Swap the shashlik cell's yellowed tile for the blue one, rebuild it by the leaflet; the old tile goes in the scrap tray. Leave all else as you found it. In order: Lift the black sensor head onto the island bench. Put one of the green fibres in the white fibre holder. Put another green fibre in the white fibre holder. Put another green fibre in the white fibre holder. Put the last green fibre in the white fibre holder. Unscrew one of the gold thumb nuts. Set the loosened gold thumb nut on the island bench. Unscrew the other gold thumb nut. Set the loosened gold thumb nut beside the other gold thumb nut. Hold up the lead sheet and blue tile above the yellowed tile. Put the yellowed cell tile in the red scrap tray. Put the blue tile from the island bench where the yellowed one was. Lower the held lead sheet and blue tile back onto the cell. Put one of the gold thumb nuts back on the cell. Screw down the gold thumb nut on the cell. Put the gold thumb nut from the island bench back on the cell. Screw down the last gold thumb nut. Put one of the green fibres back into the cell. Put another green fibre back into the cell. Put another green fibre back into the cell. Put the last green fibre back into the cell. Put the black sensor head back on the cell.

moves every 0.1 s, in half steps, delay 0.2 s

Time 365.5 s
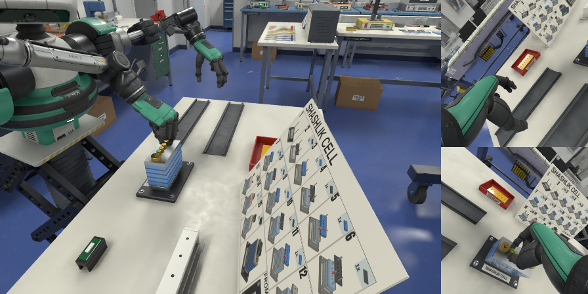C534 R462596402499600505597502477001t515534624i516556626m507544565r490542558l479540553e397520335 L489582477499600501417499556077t515499624i524407625m507407626r490460566l478461559e420554556

Rt500498500i500501500
Rt500498500i500502500
Rt500497500i499503500
Rt500492500i499510499m500500502r500499502l500500502
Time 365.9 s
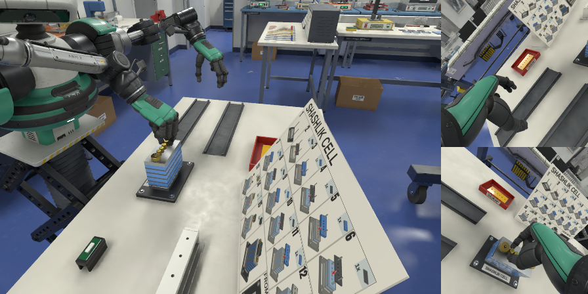C534 R462596402499600505597502477004t515532625i516558626m507544565r490542558l479540553e397520335 L489582477499600501417499556077t515499624i524407625m507407626r490460566l478461559e420554556

Rt500487500i499514500r500497503
Rt500485500i499516500m500497505r500497504l500501504
Rt500491500i500511500m500498505r500498503l500500503
Rm500500506r500500502l500500503
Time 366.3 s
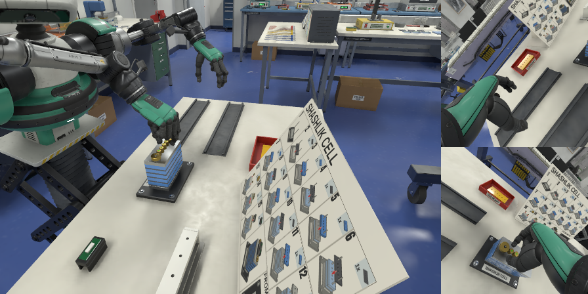C534 R462596402499600505597502477019t515522625i515570626m507544567r490540560l478540555e397520335 L489582477499600501417499556077t515499624i524407625m507407626r490460566l478461559e420554556

Rr500500502
hold
Rr500500502l501500501
R500494500
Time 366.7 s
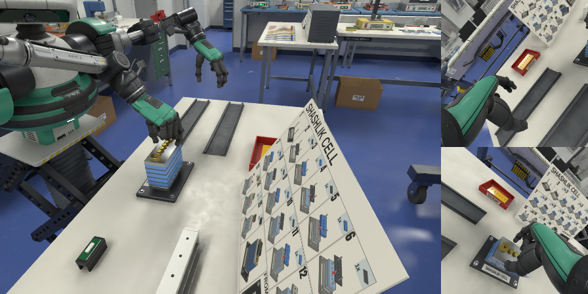C534 R462596402499600505597502477030t515516625i515578626m507543574r490539564l478540558e397520335 L489582477499600501417499556077t515499624i524407625m507407626r490460566l478461559e420554556

R498486501r500501501
R496478493r500501501l500499501
R491474482r500501501
R481476458
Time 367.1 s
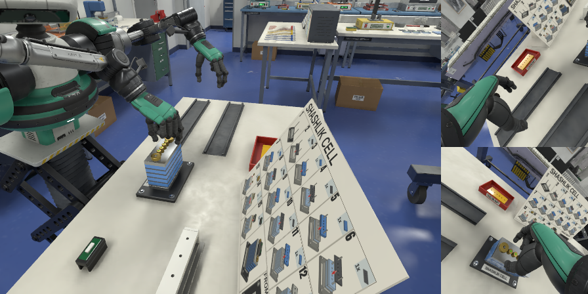C534 R462593402499600505597502477030t515516625i515578626m507543574r490540565l479539559e396519335 L490582477499600501417499556077t515499624i524407625m507407626r490460566l478461559e420554556

R468486428e428508448
R457496404e408524439
R453500397497500499500e398536438
R453502397e392548442
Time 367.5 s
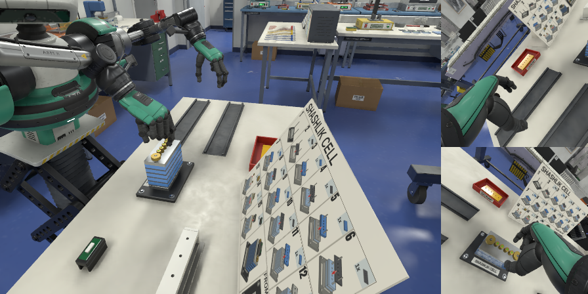C534 R456590389500600505597501477030t515516625i515578626m507543574r490540566l479539560e382521325 L490582477499600501417499556077t515499624i524407625m507407626r490460566l478461559e420554556

R454500399e385556451
R454500399
R456500398497500499500
R456504398
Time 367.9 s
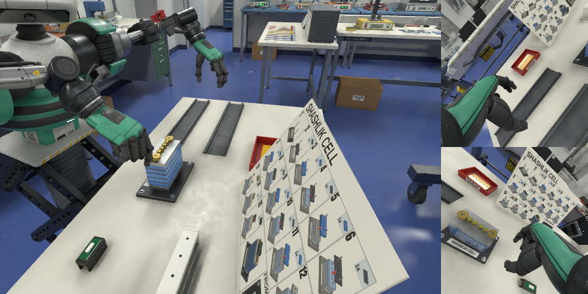C534 R447590367500600503597500477030t515516625i515578626m507543574r490540566l479539560e358533314 L489582477499600501417499556077t515499624i524407625m507407626r490460566l478461559e420554556

R456512398
R457528404497502502500
R463546417
R470558432496500500500
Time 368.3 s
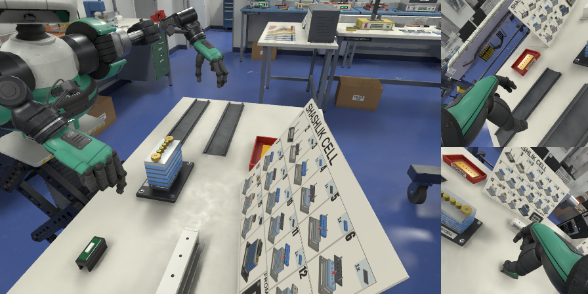C534 R438593346501600502597500476030t515516625i515578626m507543574r490540566l479539560e336552313 L489582477499600501417499556077t515499624i524407625m507407626r490460566l478461559e420554556

R477562448
R485558467e471518513
R492552484e483500506
R497542495e494494501
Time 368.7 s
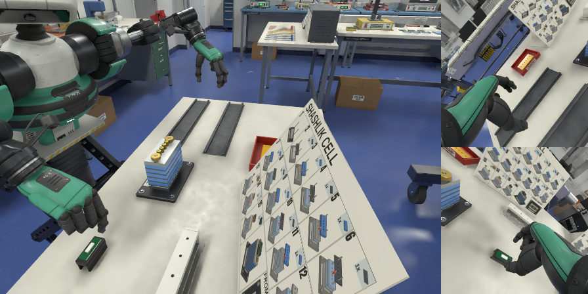C534 R432606334501600500597500476030t515516625i515578626m507543574r490540566l479539560e326562317 L489582477499600501417499556077t515499624i524407625m507407626r490460566l478461559e420554556

R499528498
R500516500
R500506500
hold
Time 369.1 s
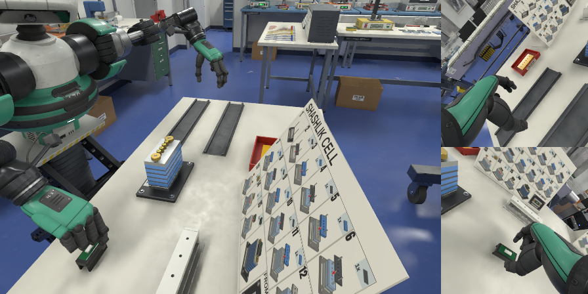C534 R432613333500600500597500476030t515516625i515578626m507543574r490540566l479539560e325561317 L489582477499600501417499556077t515499624i524407625m507407626r490460566l478461559e420554556

hold
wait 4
R500516500t500506500i500495500
R497532499500502500500
R497534499i500495500
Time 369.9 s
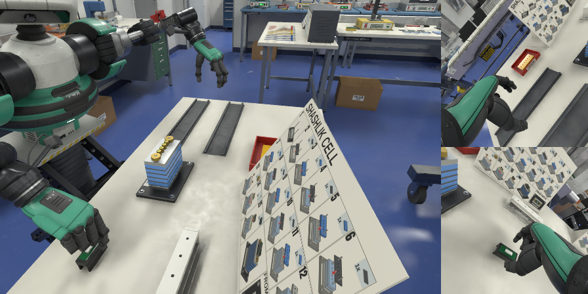C534 R432614333501600500597499476028t515517625i515577626m507543574r490540566l479539560e325561317 L489582477500600501417499556077t515499624i524407625m507407626r490460566l478461559e420554556

R497524499t500505500i500494500
R498512501t500505500i500494500
R498504501t500505500i500494500
Rt500505500i500494500
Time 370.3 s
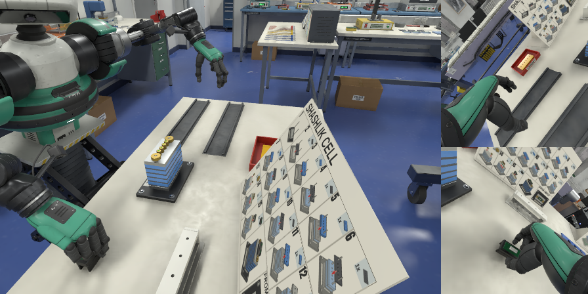C534 R431619333500600500597500475018t515524625i515569626m507543574r490540566l479539560e326561317 L489582477499600501417499556077t515499624i524407625m507407626r490460566l478461559e420554556

Rt500505500i500494500
Rt500505500i500494500
Rt500505498i500494498
Rt501511496i502488496m500500498r500501498l501501498
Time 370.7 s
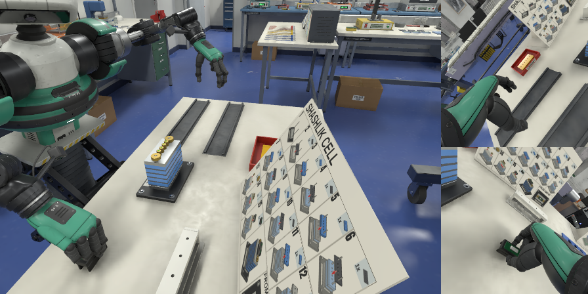C534 R431619333500600500597499475012t515527625i515565626m507543574r490540566l479539560e325561317 L489582477499600501417499556077t515499624i524407625m507407626r490460566l478461559e420554556

Rt502518494i503483494m500500497r500500497l501500497
Rm500500497r500500497l501500497
Rt502518495i503483494m500500497r500500497l501500497
Rm500500497r500500497
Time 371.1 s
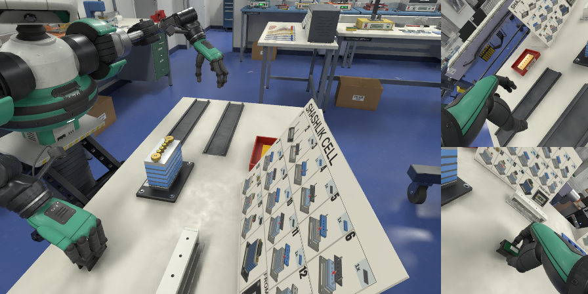C534 R431619333500600500597500475010t515528624i515563625m507543571r490540563l479539557e325561317 L489582477499600501417499556077t515499624i524407625m507407626r490460566l478461559e420554556

Rm500500497r500500497l500500498
R500496500m500500497r500500497l500500498
R500478500
R501456502m500500497r500501497l500501498
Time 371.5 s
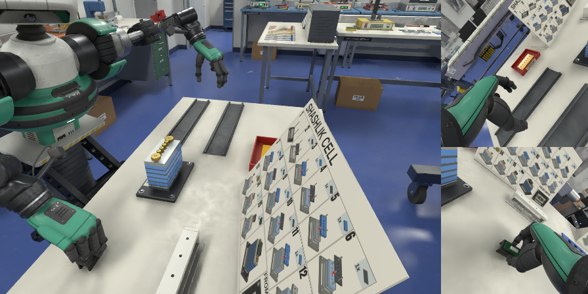C534 R431619333500600500597500475010t515528624i516563625m507544567r490540560l479539554e325561317 L489582477499600501417499556077t515499624i524407625m507407626r490460566l478461559e420554556

R504430510
R510414520
R519408538m500501498r499501499l500501499
R524414554
